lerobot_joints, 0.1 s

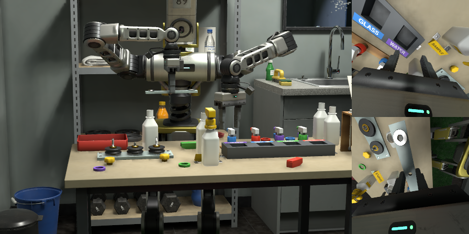R joints 119 24 -90 117 -61 88 -5, 297 -33 226, 0 1 -100, -99 -15 0, 28. L joints 117 39 -121 102 -71 73 91, 446 179 113, 0 0 -100, 59 -80 0, 56. Torso joints 343. Base. Camera 2453 14 464, -99 -1 -16, -1 100 0
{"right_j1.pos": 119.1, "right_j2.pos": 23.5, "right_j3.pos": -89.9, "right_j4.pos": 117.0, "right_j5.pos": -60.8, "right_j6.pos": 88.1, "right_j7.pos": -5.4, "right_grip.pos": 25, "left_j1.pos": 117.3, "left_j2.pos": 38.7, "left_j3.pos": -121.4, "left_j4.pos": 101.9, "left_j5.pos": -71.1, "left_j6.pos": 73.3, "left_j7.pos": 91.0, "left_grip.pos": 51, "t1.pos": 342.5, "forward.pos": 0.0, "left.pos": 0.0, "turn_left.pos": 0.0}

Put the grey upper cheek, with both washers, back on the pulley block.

{"right_j1.pos": 118.0, "right_j2.pos": 27.0, "right_j3.pos": -90.4, "right_j4.pos": 114.3, "right_j5.pos": -62.1, "right_j6.pos": 90.8, "right_j7.pos": -11.1, "right_grip.pos": 0, "left_j1.pos": 117.3, "left_j2.pos": 38.7, "left_j3.pos": -121.4, "left_j4.pos": 101.9, "left_j5.pos": -71.1, "left_j6.pos": 73.3, "left_j7.pos": 91.0, "left_grip.pos": 51, "t1.pos": 342.6, "forward.pos": 0.0, "left.pos": 0.0, "turn_left.pos": 0.0}
